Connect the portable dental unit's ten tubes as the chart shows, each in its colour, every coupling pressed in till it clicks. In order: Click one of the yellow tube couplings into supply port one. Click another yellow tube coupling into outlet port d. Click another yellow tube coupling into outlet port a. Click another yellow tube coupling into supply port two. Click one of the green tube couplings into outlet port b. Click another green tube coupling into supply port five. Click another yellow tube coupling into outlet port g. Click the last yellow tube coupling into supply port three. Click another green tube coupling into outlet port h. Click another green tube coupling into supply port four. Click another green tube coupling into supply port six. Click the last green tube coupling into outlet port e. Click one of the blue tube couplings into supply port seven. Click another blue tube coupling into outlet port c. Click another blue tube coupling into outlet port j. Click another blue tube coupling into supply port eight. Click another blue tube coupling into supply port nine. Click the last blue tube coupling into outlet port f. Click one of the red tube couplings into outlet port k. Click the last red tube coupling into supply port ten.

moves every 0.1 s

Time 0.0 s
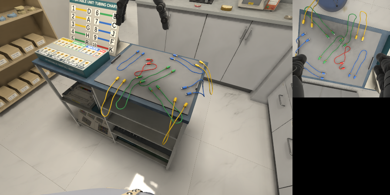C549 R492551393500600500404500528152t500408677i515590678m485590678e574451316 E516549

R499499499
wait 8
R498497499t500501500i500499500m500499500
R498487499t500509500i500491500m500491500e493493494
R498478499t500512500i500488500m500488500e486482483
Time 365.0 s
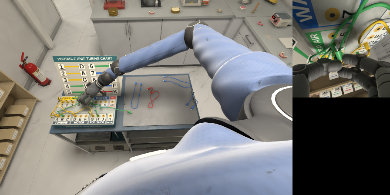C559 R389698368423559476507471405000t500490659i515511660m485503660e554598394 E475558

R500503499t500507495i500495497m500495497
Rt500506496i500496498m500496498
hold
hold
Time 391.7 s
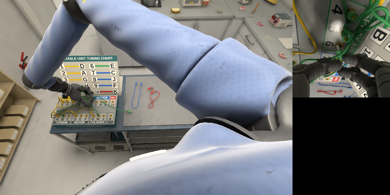C559 R404700372536591522475487596000t500490660i515511660m485503661e453549365 E475558

R500489500503517511500
R500493500504523514500t500507495
R500494499504527516500
R499494499502530517500t500508495
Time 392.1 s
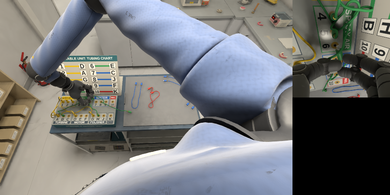C559 R403697372524595518511479597000t500490660i515511660m485503661e466547376 E475558

R499494499501530517500t500509494i500492496m500493495
R498495498500530516500t500510493
R497495498498531516500t500512492i500491495m500492494
R497496498497531515500t500511493m500492495
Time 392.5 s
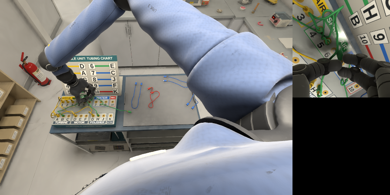C559 R402695372506599510558488580000t500490660i515511660m485503661e485551387 E475558

R497496498496531514500
R497497497494531514500t500513492i500490495m500491494
R496497498493530514500t500513491i500489494m500490493
R497497498491530513500
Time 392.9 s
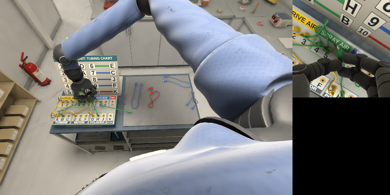C559 R400694371488599503589509544000t500490660i515511660m485503661e504560395 E475558

R497497498490530513500
R497498497489530512500
R496498497487530511500
R496498497486529511500e541530502
